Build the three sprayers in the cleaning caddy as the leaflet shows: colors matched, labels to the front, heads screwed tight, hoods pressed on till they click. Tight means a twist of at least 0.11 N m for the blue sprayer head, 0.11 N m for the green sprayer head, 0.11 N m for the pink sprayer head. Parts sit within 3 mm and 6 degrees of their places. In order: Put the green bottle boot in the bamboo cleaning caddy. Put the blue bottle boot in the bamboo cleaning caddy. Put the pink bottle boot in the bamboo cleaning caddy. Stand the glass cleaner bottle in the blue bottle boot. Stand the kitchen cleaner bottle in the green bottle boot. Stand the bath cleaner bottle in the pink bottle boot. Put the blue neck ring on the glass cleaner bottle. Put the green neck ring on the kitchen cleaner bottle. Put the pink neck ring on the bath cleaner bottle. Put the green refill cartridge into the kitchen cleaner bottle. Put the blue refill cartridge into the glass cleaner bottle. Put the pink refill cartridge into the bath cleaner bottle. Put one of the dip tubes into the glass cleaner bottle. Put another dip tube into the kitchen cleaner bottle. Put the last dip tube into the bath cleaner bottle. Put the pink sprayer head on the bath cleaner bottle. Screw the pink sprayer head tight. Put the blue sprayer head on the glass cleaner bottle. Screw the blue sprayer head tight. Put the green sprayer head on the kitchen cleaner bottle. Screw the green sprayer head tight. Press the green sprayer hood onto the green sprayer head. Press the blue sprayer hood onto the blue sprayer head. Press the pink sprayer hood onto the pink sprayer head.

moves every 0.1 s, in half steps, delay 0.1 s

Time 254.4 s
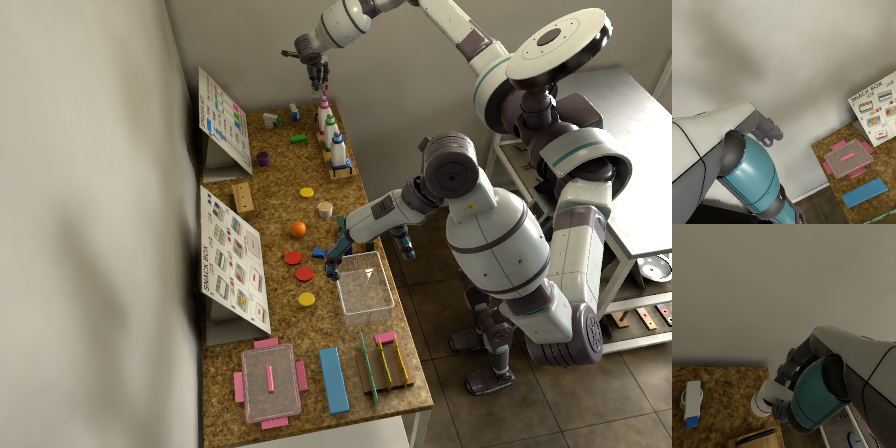C547 R477802725501600500538499593015t521540653i534576655m508576654e562688689 L513692404500600501598500521119t521514652i530370654m506370654e604727383

R525428439500456500500e572432508
R525428437500454500500e574436506
R525432439500452498500e572442504
R524450443498456498500e564454503
R521474451498462498500e550470504
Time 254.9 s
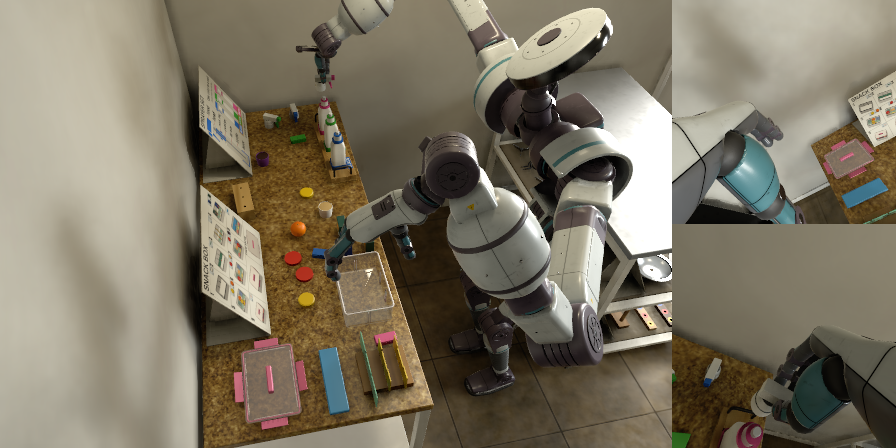C547 R483784709500600502497498600015t521540653i534576655m508576654e581670690 L513693404500600501598500521119t521514652i530370654m506370654e604726383

R514498464498472500500e530486505
R505516481498484500500
R503522492498494500500
R500514498
hold
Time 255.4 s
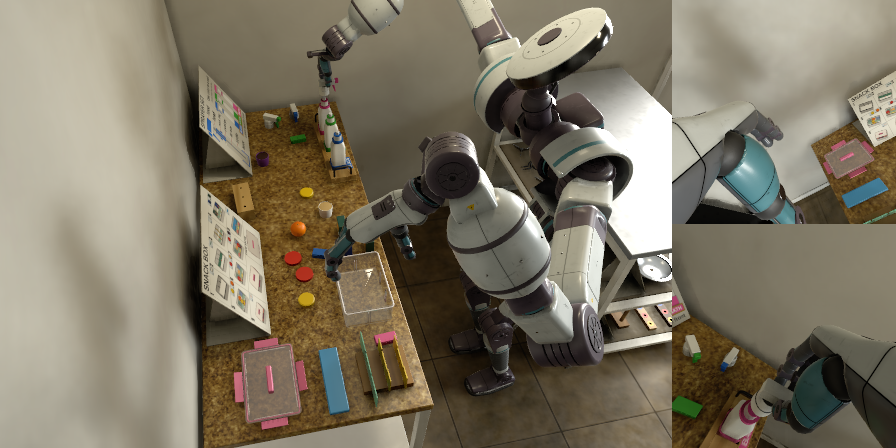C547 R486785703500600501479499598015t521540653i534576655m508576654e587667691 L513693404500600500598500521119t521514652i530370654m506370654e604726383

R500498500500500500500
hold
hold
R500502500
R499506504496500499500
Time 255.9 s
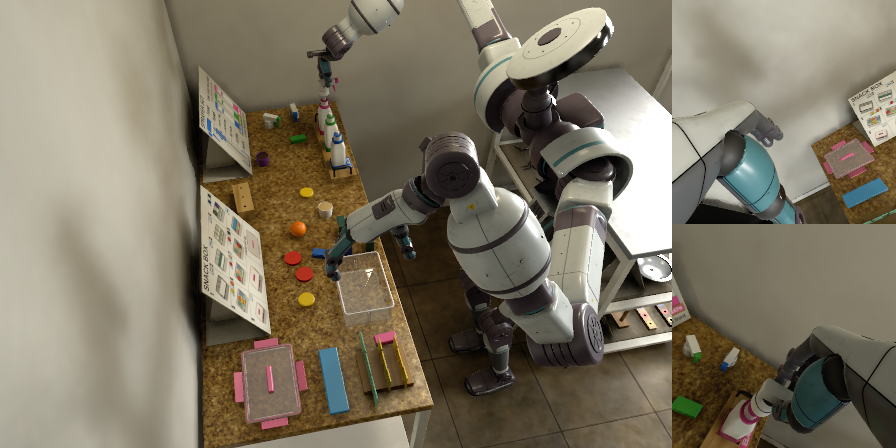C547 R486785703500600501479499598015t521540653i534576655m508576654e587667691 L513693404500600500598500521119t521514652i530370654m506370654e604726383

R499510506492498499500
R499510508490498498500
R499510508490498498500
R499510508490498498500
R499510508490498498500i496480492m500482492
